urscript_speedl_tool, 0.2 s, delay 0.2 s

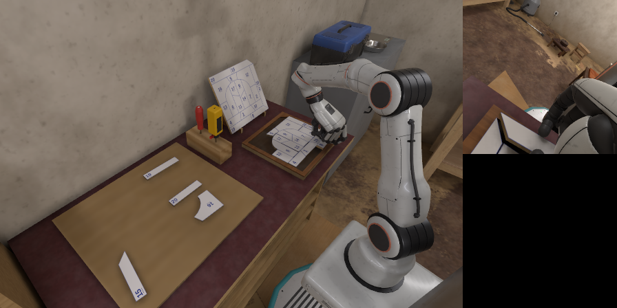R 395 705 856, 0 100 2, 76 1 -64, 10, tips 25 45 154, 26 89 157, 9 64 89, -15 61 79, -31 59 72. Base. Camera 744, 1 67 74, 100 -1 0

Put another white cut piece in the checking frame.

speedl(in_tool([-0.002, -0.002, 0.016, 0.00, 0.03, 0.02]), a=5)
rq_move(255)
set_thumb([0.000, 0.000, 0.000])
set_index([0.000, 0.000, 0.000])
set_middle([0.000, 0.000, 0.000])
set_ring([0.000, 0.000, 0.000])
set_little([0.000, 0.000, 0.000])
set_base([0.000, 0.000, 0.00])
